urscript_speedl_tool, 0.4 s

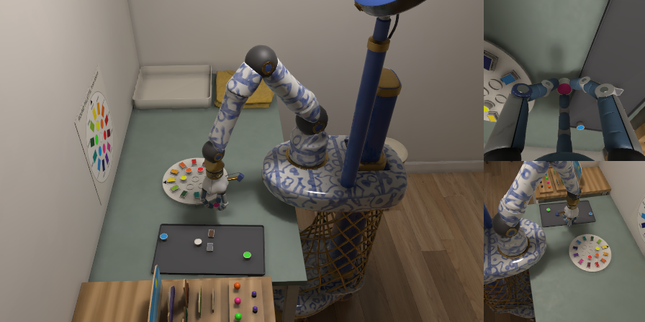R -94 1184 1076, 0 100 -1, -29 -1 -96, 21, tips 0 -19 146, 16 9 146, -17 9 147. Base. Camera 1262, 0 67 74, 100 0 0

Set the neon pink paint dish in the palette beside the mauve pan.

speedl(in_tool([-0.119, -0.202, 0.003, 0.01, 0.00, -0.08]), a=5)
rq_move(243)
set_thumb([0.000, 0.000, 0.000])
set_index([0.000, 0.000, 0.000])
set_middle([0.000, 0.000, 0.000])
set_base([0.000, 0.000, 0.000])
